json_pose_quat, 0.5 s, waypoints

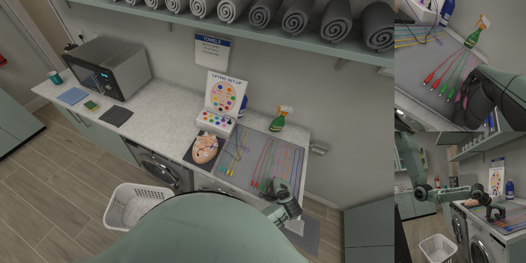R 423 -358 13, 4 -1 -100, 93 -36 4, 15, tips 22 32 128, 23 81 131, 8 52 90, -14 48 80. Base. Camera 104 8 911, 60 7 -80, 11 -99 0
{"arm": {"position": [0.423, -0.358, 0.013], "rotation": [0.013, 0.826, 0.564, 0.013], "gripper": 0.015, "thumb": [0.022, 0.032, 0.128], "index": [0.023, 0.081, 0.131], "middle": [0.008, 0.052, 0.090], "ring": [-0.014, 0.048, 0.080]}, "base": [0.000, 0.000, 0.000]}

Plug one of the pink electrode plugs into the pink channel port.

{"arm": {"position": [0.439, -0.365, 0.009], "rotation": [0.014, 0.826, 0.564, 0.013], "thumb": [0.022, 0.032, 0.129], "index": [0.023, 0.080, 0.131], "ring": [-0.014, 0.049, 0.080]}}
